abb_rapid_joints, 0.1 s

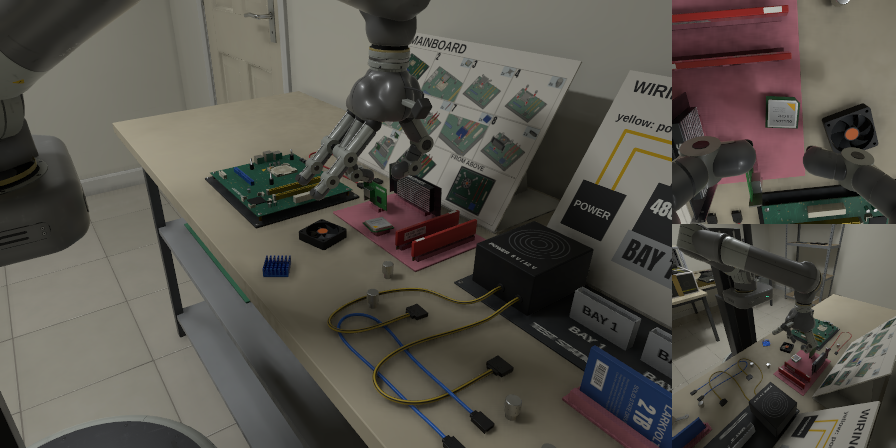R joints 63 62 78 99 -89 92 -172, 590 -128 100, -5 1 -100, -99 10 5, 34, tips 0 -33 158, 30 122 160, 0 24 158, -30 122 160. Torso joints 700. Camera 143 -760 434, 44 76 -47, 86 -51 -2
MoveAbsJ [62.7,61.7,77.6,99.1,-88.6,92.1,-172.3], vmax, fine, tool0;
g_MoveTo 33.8;
Set_thumb [0.0,-33.0,158.2];
Set_index [30.3,121.5,159.9];
Set_middle [0.0,24.1,157.8];
Set_ring [-30.3,121.5,159.9];
Set_torso [700.3];

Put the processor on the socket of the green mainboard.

MoveAbsJ [62.6,62.2,77.3,99.3,-89.0,91.6,-171.7], vmax, fine, tool0;
g_MoveTo 41.5;
Set_thumb [0.0,-33.3,157.8];
Set_index [30.3,124.9,156.5];
Set_middle [0.0,31.5,159.8];
Set_ring [-30.3,124.9,156.5];
